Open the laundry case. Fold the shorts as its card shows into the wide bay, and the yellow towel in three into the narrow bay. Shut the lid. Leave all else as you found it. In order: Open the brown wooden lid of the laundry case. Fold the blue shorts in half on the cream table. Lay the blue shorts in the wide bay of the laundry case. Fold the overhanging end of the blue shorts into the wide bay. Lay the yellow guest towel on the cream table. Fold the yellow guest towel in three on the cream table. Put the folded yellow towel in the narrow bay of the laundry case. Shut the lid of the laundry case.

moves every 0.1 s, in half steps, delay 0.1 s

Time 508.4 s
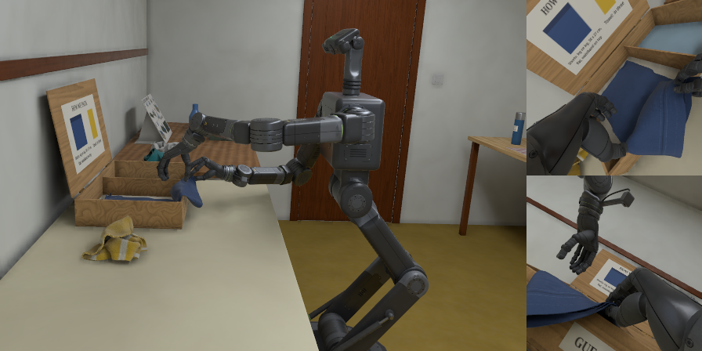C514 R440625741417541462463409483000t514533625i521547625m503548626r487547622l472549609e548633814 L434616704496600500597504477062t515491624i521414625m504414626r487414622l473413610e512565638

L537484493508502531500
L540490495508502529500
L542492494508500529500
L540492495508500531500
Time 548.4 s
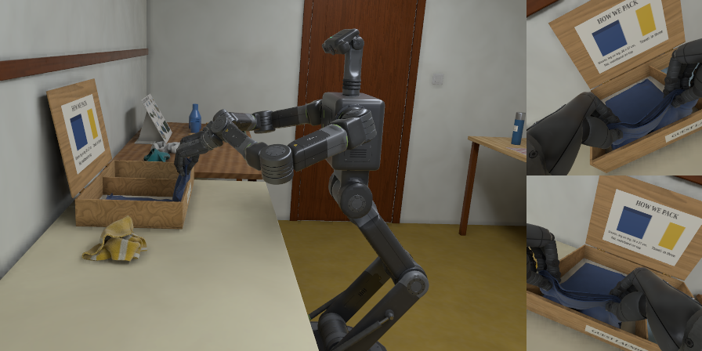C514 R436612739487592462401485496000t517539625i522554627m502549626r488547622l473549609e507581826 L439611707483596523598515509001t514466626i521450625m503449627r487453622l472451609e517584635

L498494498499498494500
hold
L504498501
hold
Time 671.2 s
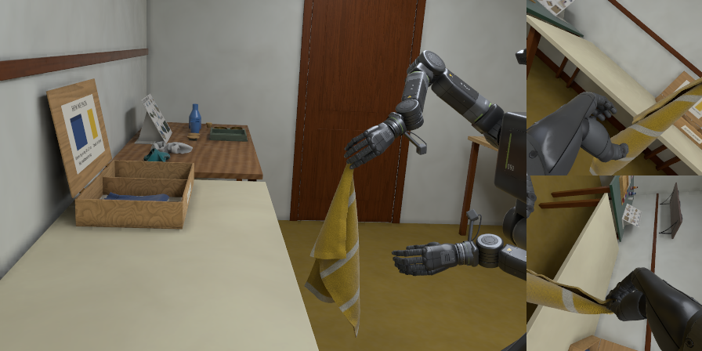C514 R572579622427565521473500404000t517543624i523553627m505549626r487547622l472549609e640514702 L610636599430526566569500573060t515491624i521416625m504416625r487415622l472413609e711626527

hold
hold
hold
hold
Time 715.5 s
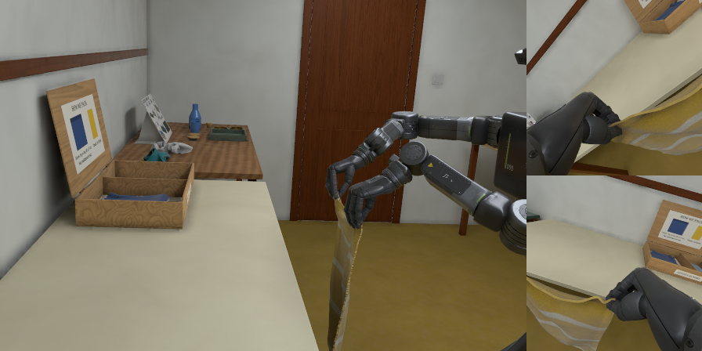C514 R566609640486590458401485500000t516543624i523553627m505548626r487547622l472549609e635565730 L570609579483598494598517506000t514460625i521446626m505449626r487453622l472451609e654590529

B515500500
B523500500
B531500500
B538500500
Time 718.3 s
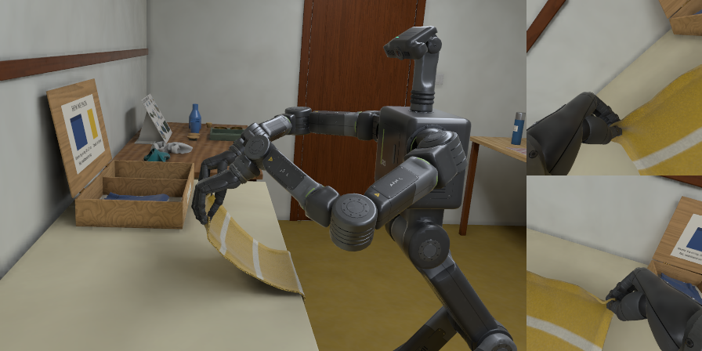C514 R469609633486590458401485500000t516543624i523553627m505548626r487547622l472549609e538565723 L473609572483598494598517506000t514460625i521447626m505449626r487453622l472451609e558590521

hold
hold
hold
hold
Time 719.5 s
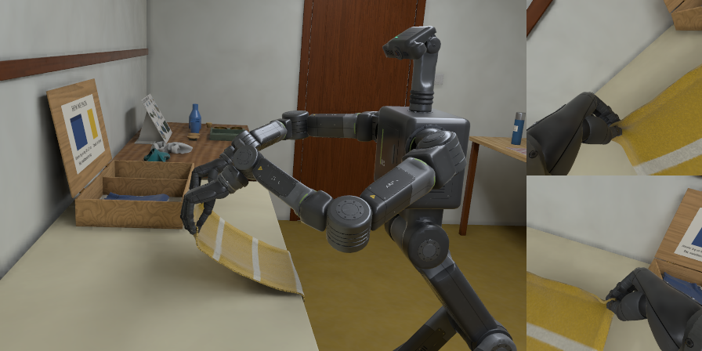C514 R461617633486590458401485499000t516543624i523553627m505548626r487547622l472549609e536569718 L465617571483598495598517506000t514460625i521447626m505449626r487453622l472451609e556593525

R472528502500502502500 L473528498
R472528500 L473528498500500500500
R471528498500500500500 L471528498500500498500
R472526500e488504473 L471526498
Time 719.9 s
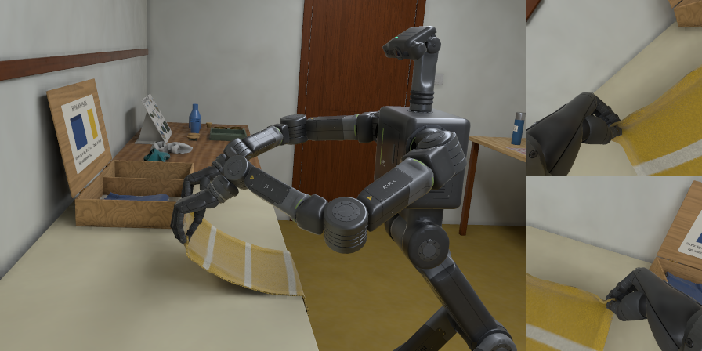C514 R454623633486590459401484500000t516543624i523553627m505548626r487547622l472549609e534573714 L459623570483598495598517506000t514460625i521447626m505449626r487453622l472451609e554594529

R472526500500500498500 L471526498502500498500
R471526498502500498500 L473526498
R471526498500498498500 L471526498500500498500
R471528498500498498500 L471526498
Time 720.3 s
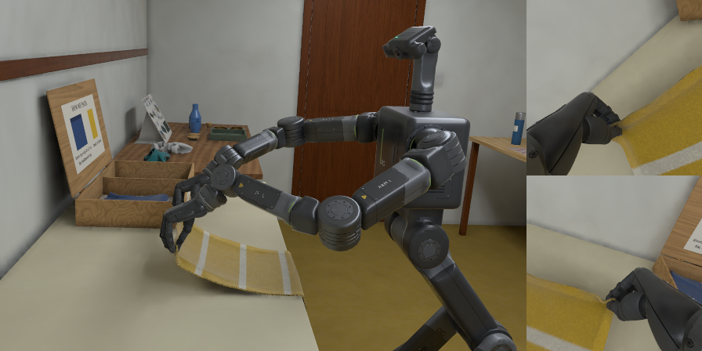C514 R448629632488590459401486499000t516543624i523553627m505548626r487547622l472549609e532574708 L453630570485599496599515506000t514460625i521447626m505449626r487453622l472451609e551595534

R474526500 L474524500
R484516500 L486514500500498500500
L496502501
L502496500500500500500
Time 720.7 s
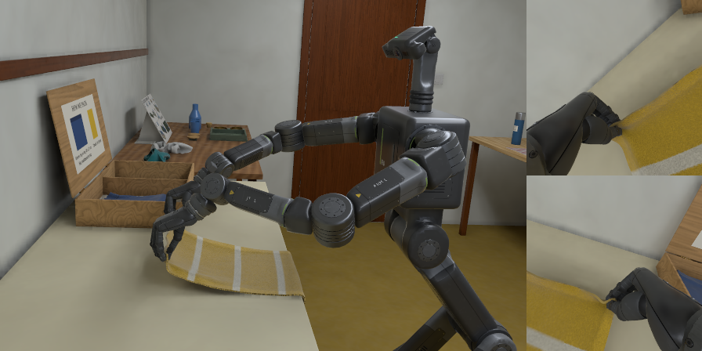C514 R443634632489590459401487498000t516543624i523553627m505548626r487547622l472549609e531576703 L448634570486599496599514507000t514460625i521447626m505449626r487453622l472451609e550595537

hold
hold
hold
hold
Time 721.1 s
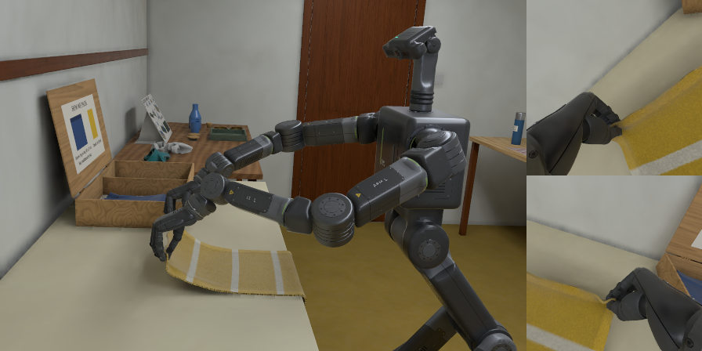C514 R443634632489590459401487498000t516543624i523553627m505548626r487547622l472549609e531576703 L448634570486599496599514507000t514460625i521447626m505449626r487453622l472451609e550595537

hold
R504498497
hold
hold
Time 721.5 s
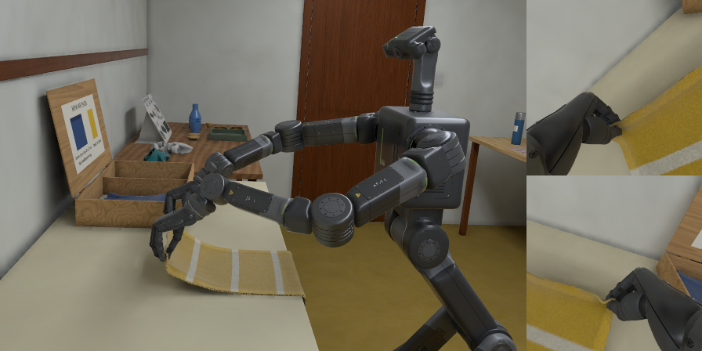C514 R443634632489590459401487498000t516543624i523553627m505548626r487547622l472549609e531576703 L448634570486599496599514507000t514460625i521447626m505449626r487453622l472451609e550595537

hold
hold
hold
hold
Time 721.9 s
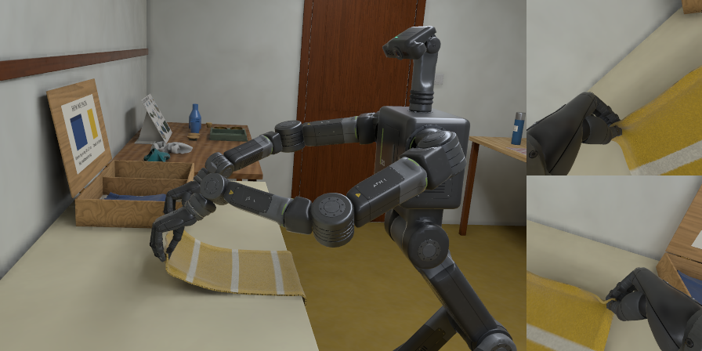C514 R443634632489590459401487498000t516543624i523553627m505548626r487547622l472549609e531576703 L448634570486599496599514507000t514460625i521447626m505449626r487453622l472451609e550595537

hold
hold
hold
hold
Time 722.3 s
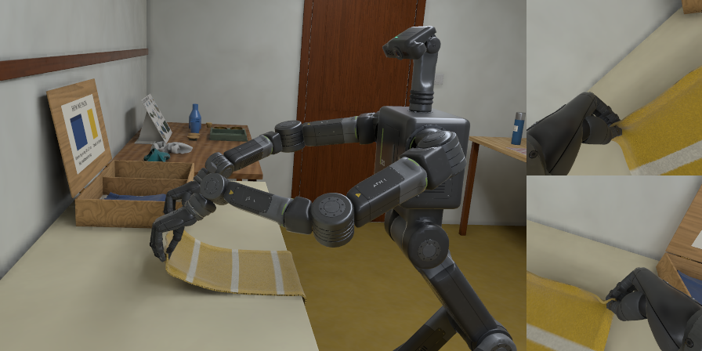C514 R443634632489590459401487498000t516543624i523553627m505548626r487547622l472549609e531576703 L448634570486599496599514507000t514460625i521447626m505449626r487453622l472451609e550595537

hold
hold
hold
hold
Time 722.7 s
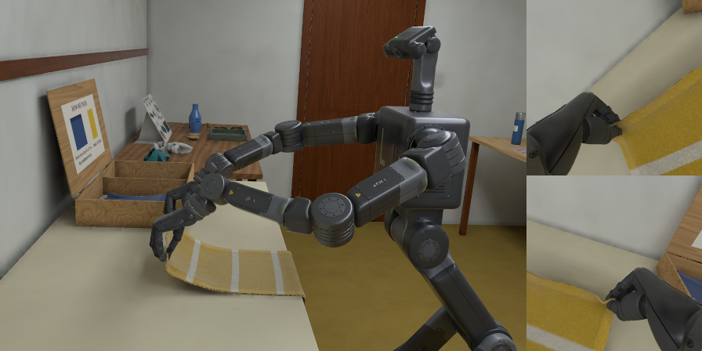C514 R443634632489590459401487498000t516543624i523553627m505548626r487547622l472549609e531576703 L448634570486599496599514507000t514460625i521447626m505449626r487453622l472451609e550595537

hold
R494498501 L494498499
R484498500 L486500498
R480500499 L480500499
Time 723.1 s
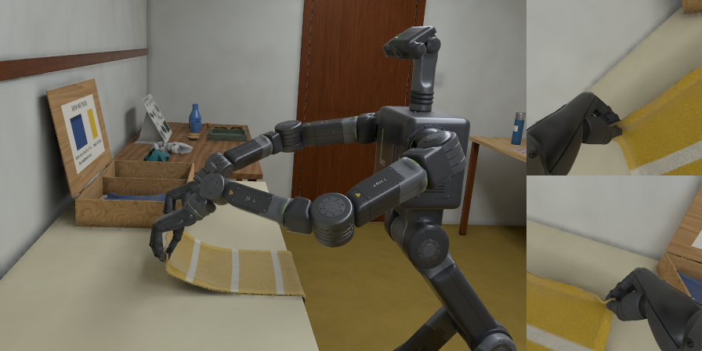C514 R442634632489590459401487498000t516543624i523553627m505548626r487547622l472549609e531576702 L447634569486599495599514507000t514460625i521447626m505449626r487453622l472451609e549594539

R478500499 L480500499
R480500499 L482498498
R480498499 L482498500
R480500499500500498500 L482498498
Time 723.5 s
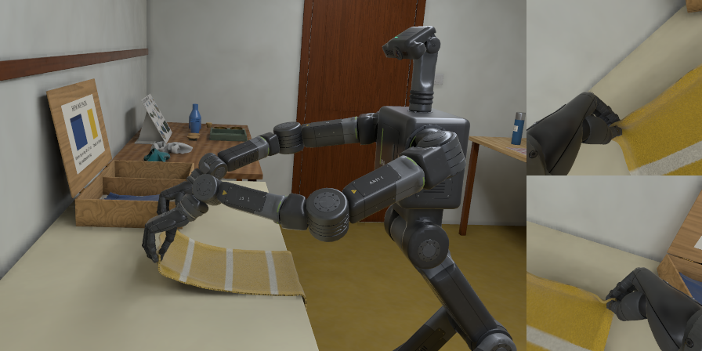C514 R437635631489590459401487498000t516543624i523553627m505548626r487547622l472549609e530577696 L442635569487599496599514507000t514460625i521447626m505449626r487453622l472451609e546592543

R480500501 L482498498
R488500500 L490498499
hold
hold
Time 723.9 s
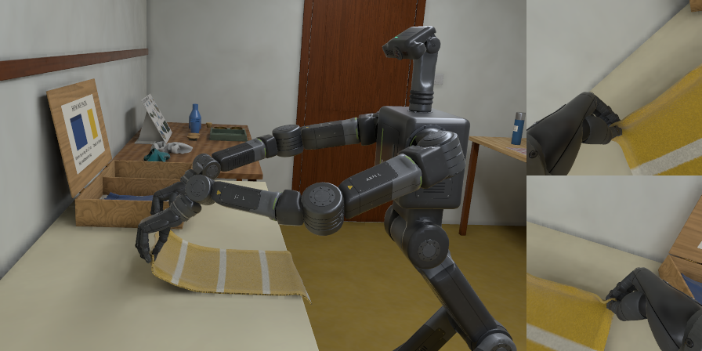C514 R433635631490590459401488498000t516543624i523553627m505548626r487547622l472549609e529578691 L439635569487599496599514507000t514460625i521447626m505449626r487453622l472451609e544591546

hold
hold
R504496501
hold
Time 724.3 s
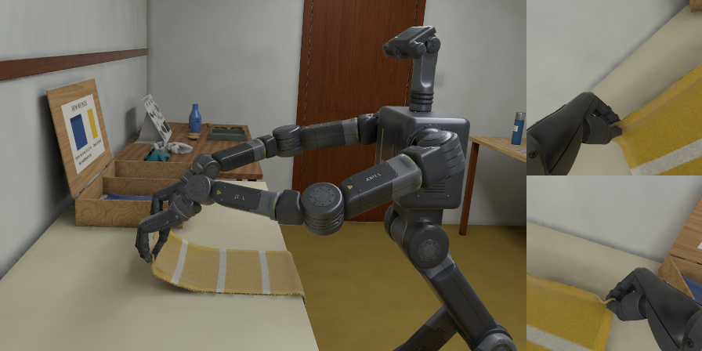C514 R434635631490590459401488498000t516543624i523553627m505548626r487547622l472549609e529578692 L439635569486599496599514507000t514460625i521447626m505449626r487453622l472451609e545591545

hold
hold
hold
R504496501
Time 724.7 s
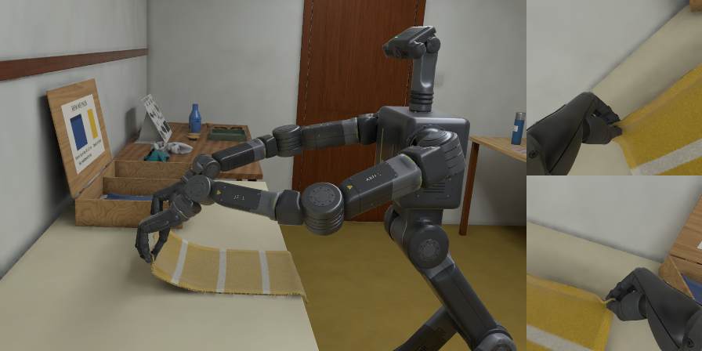C514 R434635631490590459401488498000t516543624i523553627m505548626r487547622l472549609e529578692 L439635569486599496599514507000t514460625i521447626m505449626r487453622l472451609e545591545

L502496502
hold
hold
hold
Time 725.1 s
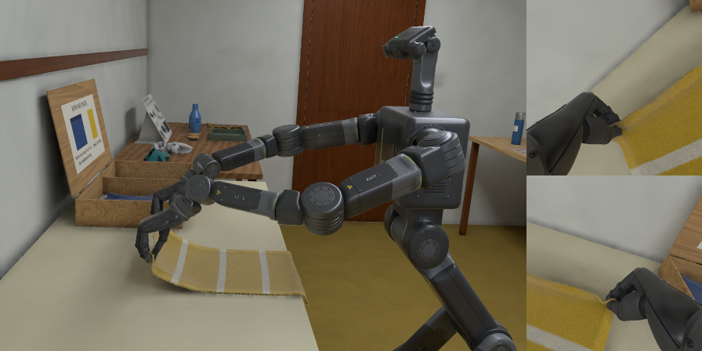C514 R434635631490590459401488498000t516543624i523553627m505548626r487547622l472549609e529578692 L439635569486599496599514507000t514460625i521447626m505449626r487453622l472451609e544591546

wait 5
R502492500501502504500 L502492500500500502500
R500488500501502506500 L500488498499500506500
R498484500499502506500 L498486498499500506500
R498486498499502506500 L498488500499500506500
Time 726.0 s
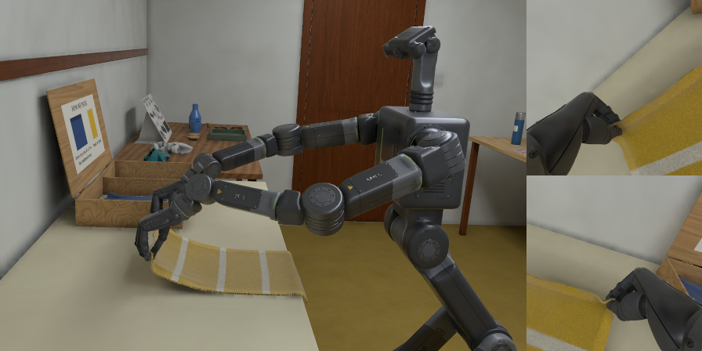C514 R433633631487590459401485499000t516543624i523553627m505548626r487547622l472549609e529577693 L438634569484599495598517507000t514460625i521447626m505449626r487453622l472451609e545591545

R498486498499504506500e498490498 L498484500501500506500
R500486500501504506500 L498486500501500506500
R500488500501502504500 L500490498
R502494500 L502494500498500502500
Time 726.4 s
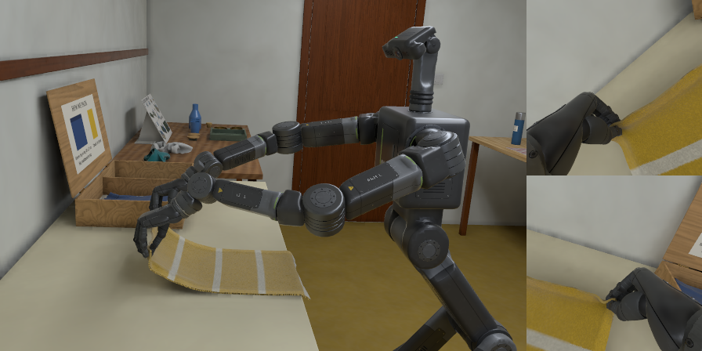C514 R432631631482590459402481501000t516543624i523553627m505548626r487547622l472549609e529575693 L437631569480598495598520507000t514460625i521446626m505449626r487453622l472451609e545591544

hold
hold
hold
hold
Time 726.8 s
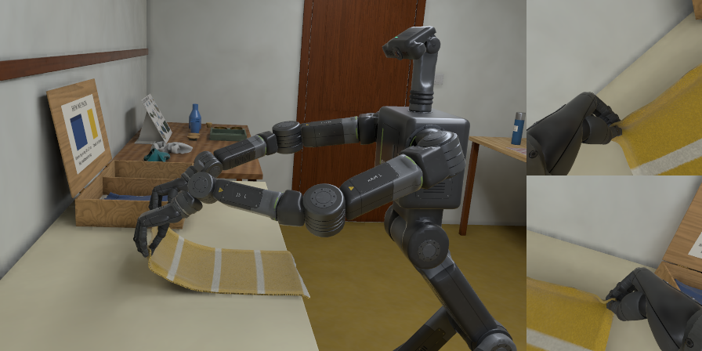C514 R432631631482589459402481501000t516543624i523553627m505548626r487547622l472549609e529575693 L437631569480598495598521507000t514460625i521446626m505449626r487453622l472451609e545591544

hold
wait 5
R506492501500496502500 L510488501
R508488501501490504500 L518482502502500502500e506496481
R508486503501488504500 L526482500
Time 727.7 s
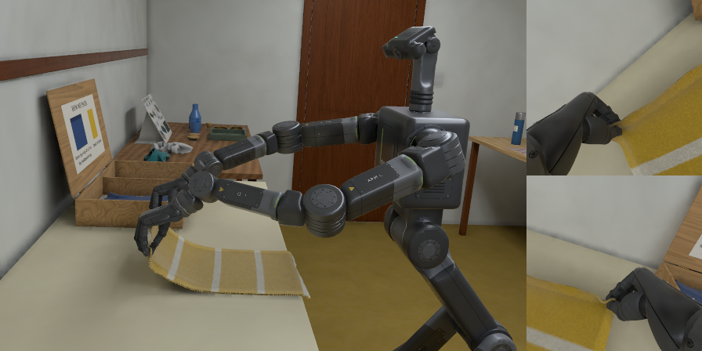C514 R432630631482589459402480498000t516543624i523553627m505548626r487547622l472549609e529575694 L439630569479598495598521507000t514460625i521446626m505449626r487453622l472451609e546591542

R512488502500490502500 L533488502
R522490501 L535494503
R531490502 L533494504
R535492503 L533494504
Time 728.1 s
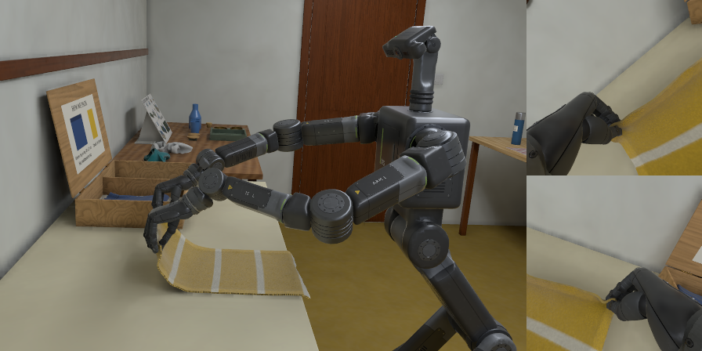C514 R436629631483589458402479494000t516543624i523553627m505548626r487547622l472549609e530574699 L445628569479598496597522507000t514460625i521446626m505449626r487453622l472451609e549593536

R539492503500498500500 L534492501
R539492503 L534494501
R537494503 L533494502
R537494503 L533496504500500502500
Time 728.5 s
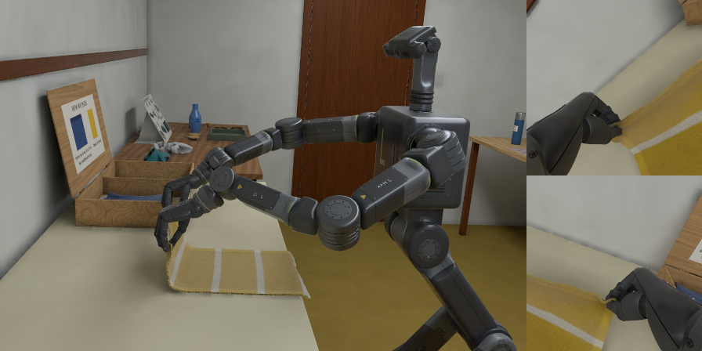C514 R443628632484589458403479493000t516543624i523553627m505548626r487547622l472549609e532574707 L452627570479598496597522507000t514460625i521446626m505449626r487453622l472451609e553595532

R537494503 L534498501499500504500
R539496503498500502500e510504527 L535498503499500506500
R538498501499500506500e512508527 L534498501499500506500
R538498501499500506500 L535498503501500506500
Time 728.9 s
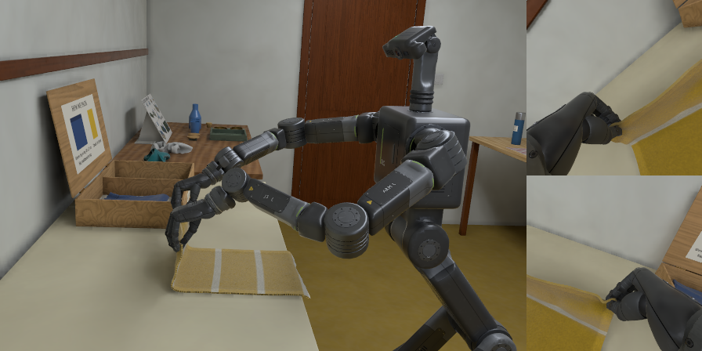C514 R450627633482589458403477493000t516543624i523553627m505548626r487547622l472549609e534575713 L458627570475597495596526507000t514460625i521446626m505449626r487453622l472451609e558598527

R537498503499500506500 L534498501499500506500
R537500503501500506500 L535498503499500506500e519506479
R537498503499500508500 L535500503499500506500
R537498503499500508500 L533500502499500508500
